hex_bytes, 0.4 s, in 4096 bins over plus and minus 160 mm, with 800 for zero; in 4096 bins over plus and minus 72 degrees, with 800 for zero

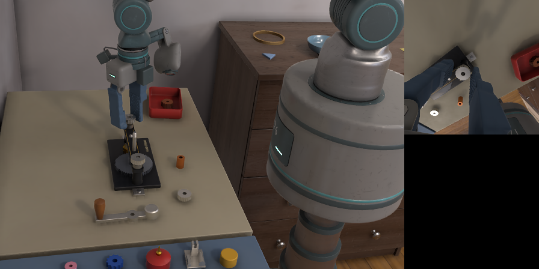R -97 580 1000, 4 100 5, 62 -7 78, 38. Base. Camera 652, 5 52 85, 100 -10 0

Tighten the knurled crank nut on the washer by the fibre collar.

8237CF8018018136AAC73800800800
